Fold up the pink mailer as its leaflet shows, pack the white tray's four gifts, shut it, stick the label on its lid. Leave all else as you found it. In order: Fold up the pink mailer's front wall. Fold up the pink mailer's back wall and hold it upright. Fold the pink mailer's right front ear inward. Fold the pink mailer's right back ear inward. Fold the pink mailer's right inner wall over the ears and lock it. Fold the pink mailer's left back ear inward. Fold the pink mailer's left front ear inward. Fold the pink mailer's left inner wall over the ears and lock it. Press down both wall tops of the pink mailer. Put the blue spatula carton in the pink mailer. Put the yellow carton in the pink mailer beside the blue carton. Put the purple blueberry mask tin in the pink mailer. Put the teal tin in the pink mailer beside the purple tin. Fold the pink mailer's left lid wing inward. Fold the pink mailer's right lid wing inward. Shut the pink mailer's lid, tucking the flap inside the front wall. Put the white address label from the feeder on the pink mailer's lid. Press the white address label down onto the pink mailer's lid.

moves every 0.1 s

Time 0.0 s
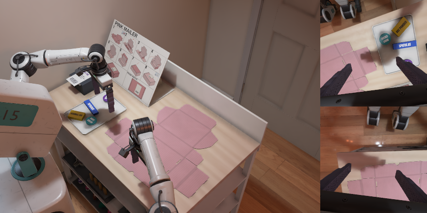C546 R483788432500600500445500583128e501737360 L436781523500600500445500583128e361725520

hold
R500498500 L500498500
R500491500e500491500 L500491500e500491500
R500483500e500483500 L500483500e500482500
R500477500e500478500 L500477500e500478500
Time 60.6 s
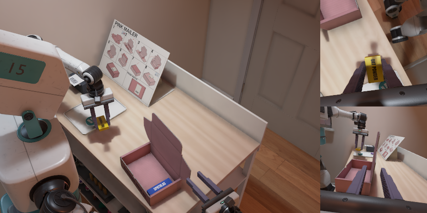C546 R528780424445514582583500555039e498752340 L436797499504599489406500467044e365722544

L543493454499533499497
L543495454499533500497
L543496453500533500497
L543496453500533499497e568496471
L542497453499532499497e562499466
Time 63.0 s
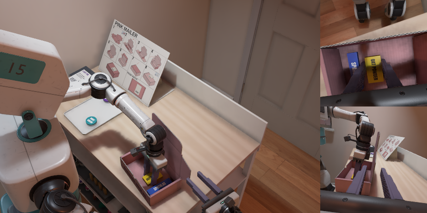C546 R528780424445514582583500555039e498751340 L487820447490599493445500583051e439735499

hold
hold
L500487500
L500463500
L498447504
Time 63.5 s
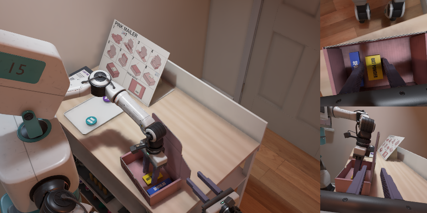C546 R528780424445514582583500555039e498751340 L487813447490599493444500583054e439731501

L492445511500499500500
L482459524501498499500
L470479538502497498500e472480541
L463494548503496497522
L462500551503496497500
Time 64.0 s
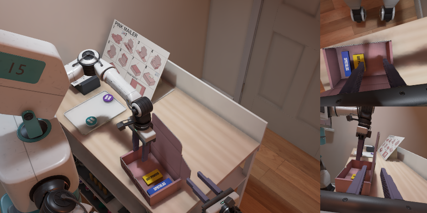C546 R528780424445514582583500555039e498751340 L475795463494600496441500581054e427719518

L463502552503497497500
L464503553504497498500
L466504554504496498500
L468503555503496497500e444499529
L470503556503496497500e444500523
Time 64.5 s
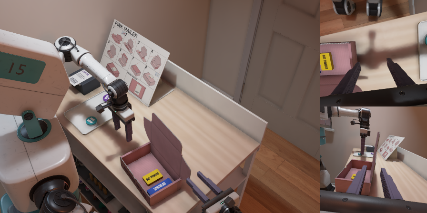C546 R528780424445514582583500555039e498751340 L457796491501600501436500576076e399718538

L473503557504496498500e445503518
L476504559504497498500e448504512
L481505560503497497500
L483505560503496497500
L483505561504496497500
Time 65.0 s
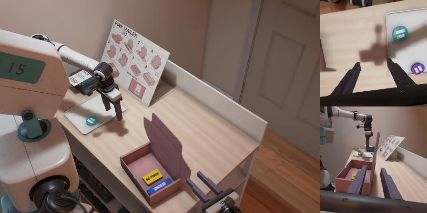C546 R528780424445514582583500555039e498751340 L444798523507600507430500572076e370721544

L484505561504497497500
L485505561504497497500
L484506560504496497500
L484508559503496497500
L484514551503497498500
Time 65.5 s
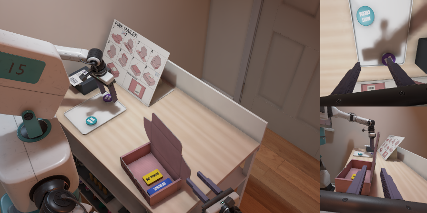C546 R528780424445514582583500555039e498751340 L435802556512598513426500567076e353725543

L485525537
L488525522
L494513509
hold
hold
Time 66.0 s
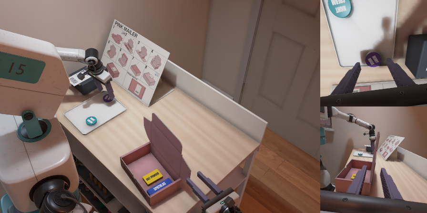C546 R528780424445514582583500555039e498751340 L430810567513598515425500566076e350727542

hold
L502511502
L503522502e507500502
L502524501e507500503
L501519501500500499497
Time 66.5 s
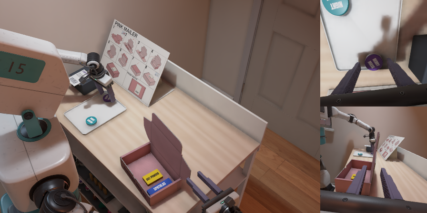C546 R528780424445514582583500555039e498751340 L431817568513598515425500566076e353728543

L500511500
hold
hold
L500500500500500500497
hold
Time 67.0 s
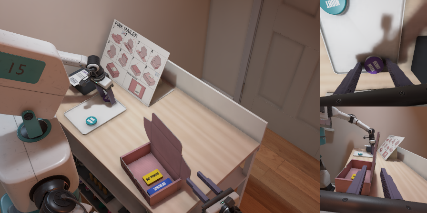C546 R528780424445514582583500555039e498751340 L431820568514598515425500566070e353728543

L500500500500500500497
hold
L500500500500500501497
hold
L500499500500500500497
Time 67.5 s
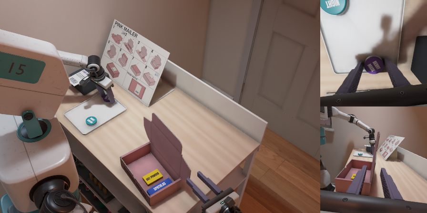C546 R528780424445514582583500555039e498751340 L431820568513598515425500566064e354728543

hold
L500500500500500500497
hold
L500500500500500500497
L500500500
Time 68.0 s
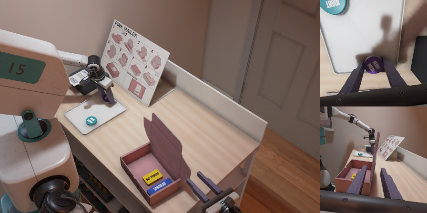C546 R528780424445514582583500555039e498751340 L431820568513598515425500566055e353728543

L500500500500500500497
hold
L500500500500500500497
hold
L500496500500500500497
L500476499500500500497
L502456494500500500497
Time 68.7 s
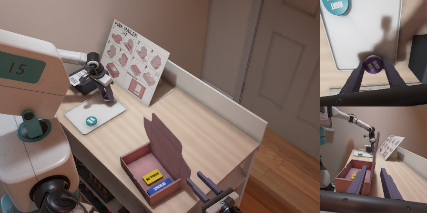C546 R528780424445514582583500555039e498751340 L431813567513598515425500566053e352728543

L507457476500502500497
L513470456500503500497
L516482444500503500497
L517490438500504500497e518493503
L518493436499504500497
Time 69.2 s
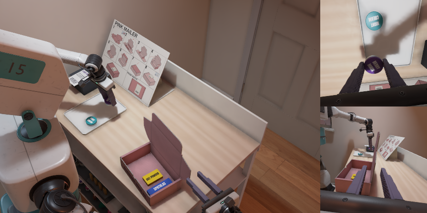C546 R528780424445514582583500555039e498751340 L439800541514598515429500571053e354724543

L518493437499504500497
L518493437499504500497
L518492437499504500497e545489500
L519492437499504500497
L521493438500505500497
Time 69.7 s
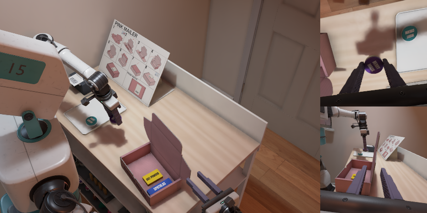C546 R528780424445514582583500555039e498752340 L449796507515598514435500576053e377720544

L525495439499505500497
L530495441499504500500
L535496444499504500500
L538497447499504500497e559495467
L545498453499504499500e553496463
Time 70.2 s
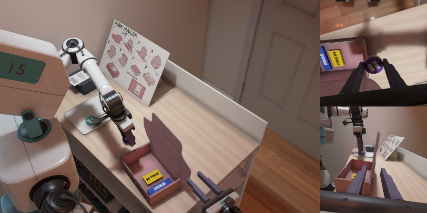C546 R528780424445514582583500555039e498751340 L467794476515598512441499580053e412716531

L549502460500504499500
L543517472500504499500
L534533484499503499500
L523546497
L513551505
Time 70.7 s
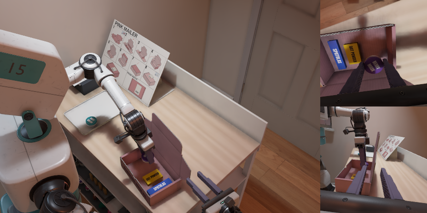C546 R528780424445514582583500555039e498751340 L485809466516598511444500583053e429724516

L506543506
L503531504
L501516502
hold
hold
hold
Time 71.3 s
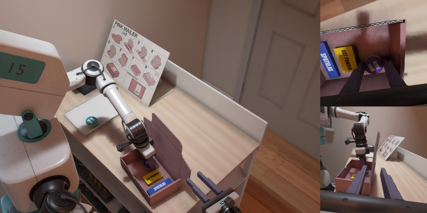C546 R528780424445514582583500555039e498751340 L487820467516598511444500583053e430732515

hold
L500501500500500500510
hold
hold
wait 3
L499486499
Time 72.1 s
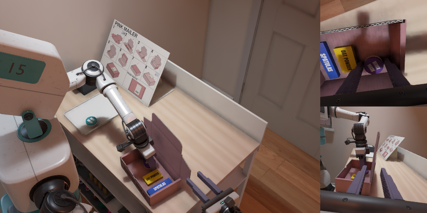C546 R528780424445514582583500555039e498751340 L487820467516598511444500583063e430732515

L496461498
L489446499500498500500
L479445502499494501500
L466460510497488502500
L453480521495481502500
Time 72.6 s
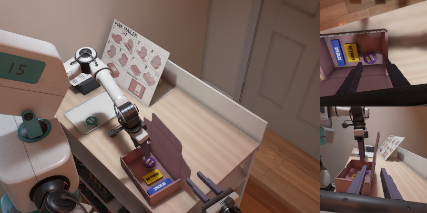C546 R528780424445514582583500555039e498751340 L478797468515598510437502578063e424719521

L448496532493476503513e455496537
L451502542493474503500
L455504548493472504500
L459504551492471504500
L459505551492472504500
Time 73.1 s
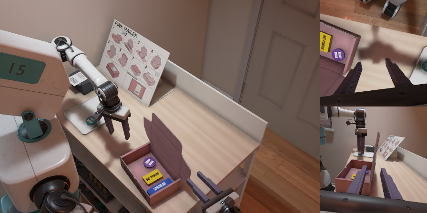C546 R528780424445514582583500555039e498752340 L453796490508600502408507538076e393721540

L456506549493472504500
L454507546493472503500
L453507544493473503500
L453508542493474503500
L454510542494475504500
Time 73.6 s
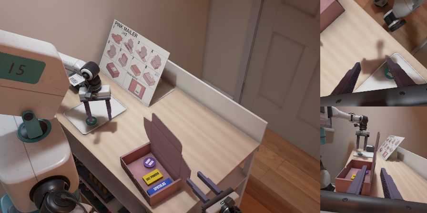C546 R528780424445514582583500555039e498752340 L428800515505599490401504487076e353726543

L461517538496480503500
L472527531498489502500
L484526521
L494513510
L499503502
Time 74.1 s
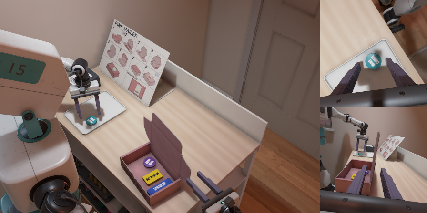C546 R528780424445514582583500555039e498752340 L415810529504599486405500469076e338729538

hold
hold
L501511499
L501521498
L500523498
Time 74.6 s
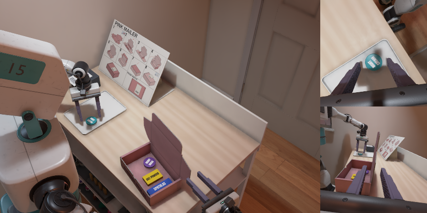C546 R528780424445514582583500555039e498752340 L415815528504599487405500469076e339729539

L500519500500499500497
L500511500
L500504500
hold
L500500500500500500497
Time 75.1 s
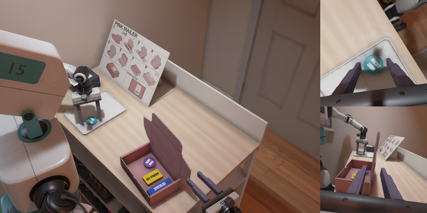C546 R528780424445514582583500555039e498752340 L415820528504599487405500468073e341730539

hold
L500500500500500500497
hold
L500500500500500500497
hold
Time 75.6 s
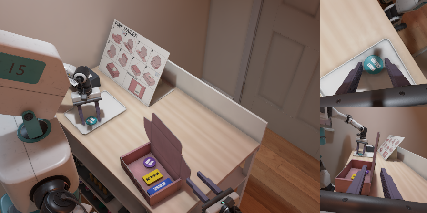C546 R528780424445514582583500555039e498752340 L415820528504599487405500468064e341730539

L500500500500500500497
hold
L500500500500500500497
hold
L500500500500500500497
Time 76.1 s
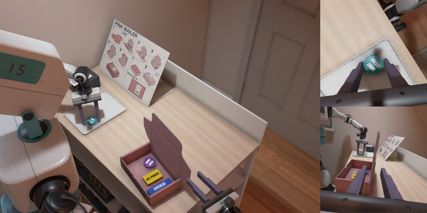C546 R528780424445514582583500555039e498752340 L415820528504599487405500468058e341730539

hold
L500500500500500500497
hold
L500500500500500500497
hold
L500496500500501500497
L501475499500501500497
L504455495500502500497
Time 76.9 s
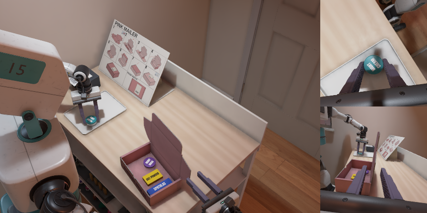C546 R528780424445514582583500555039e498752340 L415816528504599487405500469053e340729539

L517456480500510500497e514493506
Re500498500 L530468465500519500497e538490513
L539479456500524500497
L542485452500526500497
L543488450499527500497
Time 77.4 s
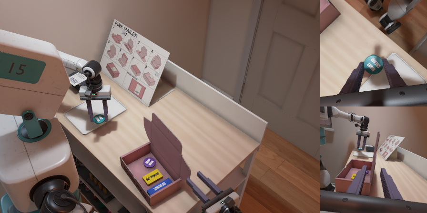C546 R528780424445514582583500555039e498751340 L431799510500599487400500503053e361725544

L543490450499527500497
L543491450499527500497e574490490
L543492450500527500497
L543493450500526499497
L543495450499526499497
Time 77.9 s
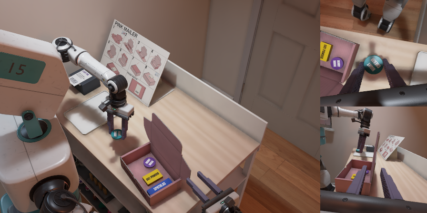C546 R528780424445514582583500555039e498751340 L455794483492599489414499551053e401721537

L543497450499527499497
L542501451500526499497e556499457
L534516460500521499497
L524532471499515499497
L512547486499508499500
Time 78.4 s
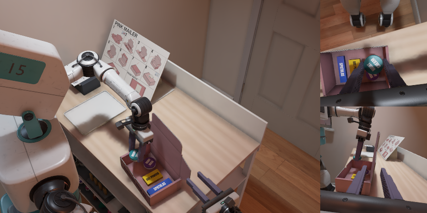C546 R528780424445514582583500555039e498751340 L474800460488599492442499582053e428724517

L503552496
L499545500500500499500
L499532501
L499516501
hold
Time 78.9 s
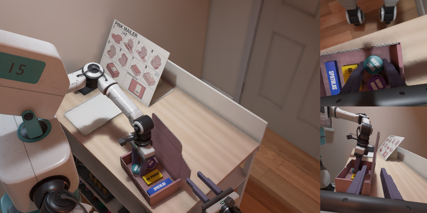C546 R528780424445514582583500555039e498751340 L475820459488599492444500583053e430735514

hold
L500500500
L500500500500500500510
hold
hold
hold
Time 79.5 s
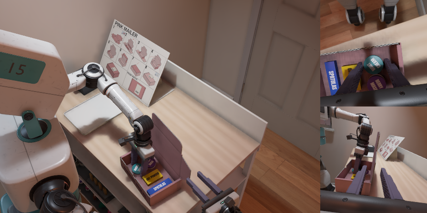C546 R528780424445514582583500555039e498751340 L474820459489599492444500583063e430735515

R500500501 L500496500
R497500505 L501476501
R494500510 L501453502499499500493
R493500512500499500500 L500443504496495500500
R492500512 L497448507493490500500
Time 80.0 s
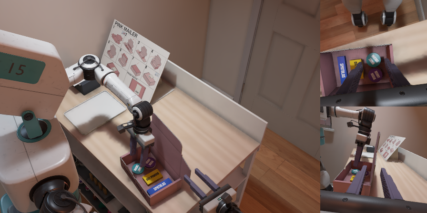C546 R526780428444514582583500556039e498752340 L475801460490599488440504580063e428727518

R492500513 L492465512486482500500
R492500512 L488481516481475500500e454506541
R492499512 L486490518478472500500e444513541
R492500512 L487492518478471500500e441515535
R492501512 L488493519478471500500e437516529
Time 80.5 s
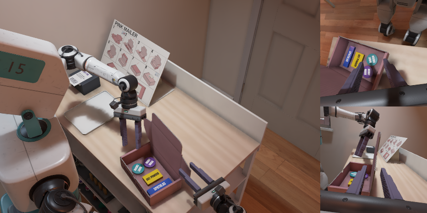C546 R521780435444514582583500556039e498752340 L468791469506588452411526537056e403729537

R492500512 L489491520478472500500
R492499512 L490490521478472500500
R492500512 L491490522477472500500
R492500512 L496490525476474500500
R492500512 L502490529474476501500
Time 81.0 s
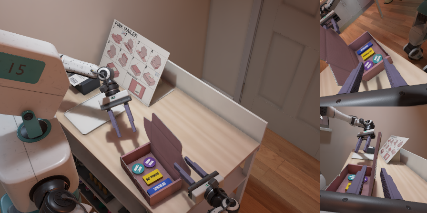C546 R517780441444514582583500556039e497753340 L464786482537561430407529476056e368736544

R492500512 L514491535472481502500
R492500511500501500460 L524491540469485502500
R496500507 L532490543468489501500
L536490542470492500500e533525495
L541492530479495500500
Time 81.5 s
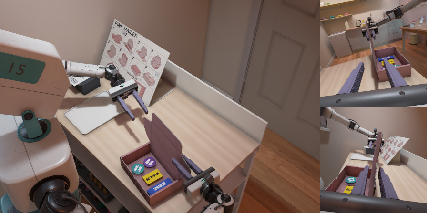C546 R514780445445514582583500556017e497754340 L479781504554519418416504446056e370747542

L543496515489497500500
R500500499 L534497492496499500500
L519498475
L498499471
L482501473
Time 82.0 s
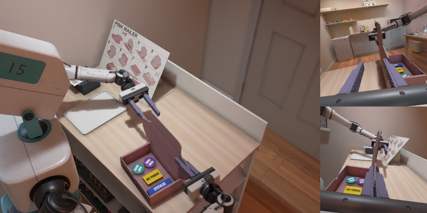C546 R514780445445514582583500556002e497754340 L489780497555514418417500444056e381752540

L480500471500500500500
L487500466
L499500464e498499500
L509500466
L519500472
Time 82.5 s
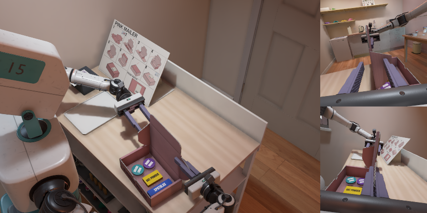C546 R514780444444514582582500557002e497753341 L487780480555514418417500444056e376752540

L523500479500500500460
L517500488500500500460
L507500496500500500460
hold
hold
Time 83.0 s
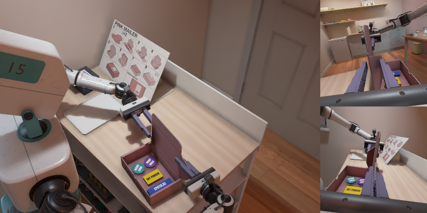C546 R515780445446514583584500555002e497753340 L492780475555514417417500445025e383754539

L501500502500499500464
hold
hold
L500500501
hold
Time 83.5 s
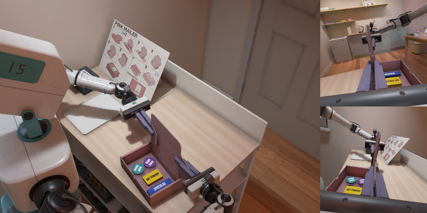C546 R514780445445514582583500556002e497754340 L492780476555514418417500444006e383754539

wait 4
R501501500
hold
hold
R501501500501500500522
hold
hold
R500501500
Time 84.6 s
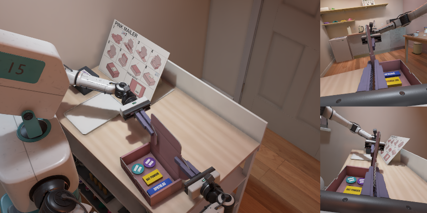C546 R514780445444514582583500556014e497754341 L492780476555514418417500444006e383754539

hold
hold
R505499491
R514500475
R518500463
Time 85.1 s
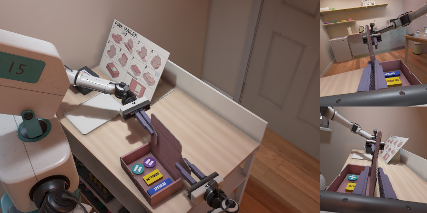C546 R518780438445514582583500556024e497753339 L492780476555514418417500444006e382754539

R514500461
R500500469
R482500481
R471500493
R468500506
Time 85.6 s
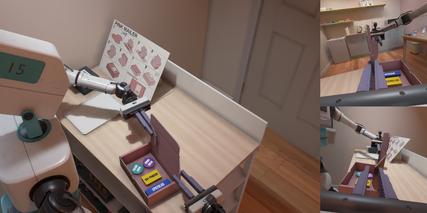C546 R513780427445514583583500555025e493752327 L492780476553514416416500446006e383754539

R472500517
R481500525
R487502519503499496500 L498500497503498496500
R486507505508500488500e495501492 L490501492508499488500
R484512493512500482500 L485503488512500482500
